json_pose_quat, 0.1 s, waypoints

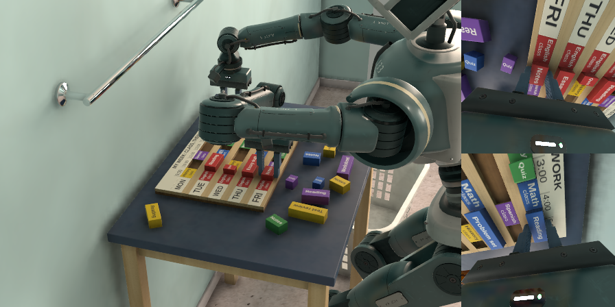R 633 -143 35, 0 0 -100, 97 23 0, 29. L 371 102 34, 0 0 -100, 97 23 0, 29. Base. Camera -343 1368 983, 47 -71 -52, -85 -53 -3
{"right": {"position": [0.633, -0.143, 0.035], "rotation": [0.001, 0.620, 0.785, -0.002], "gripper": 0.029}, "left": {"position": [0.371, 0.102, 0.034], "rotation": [0.000, 0.622, 0.783, 0.000], "gripper": 0.029}, "base": [0.000, 0.000, 0.000]}

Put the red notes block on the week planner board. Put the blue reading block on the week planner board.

{"right": {"position": [0.633, -0.143, 0.033], "rotation": [-0.003, 0.624, 0.781, 0.000], "gripper": 0.042}, "left": {"position": [0.371, 0.103, 0.034], "rotation": [-0.001, 0.623, 0.782, 0.000], "gripper": 0.042}}
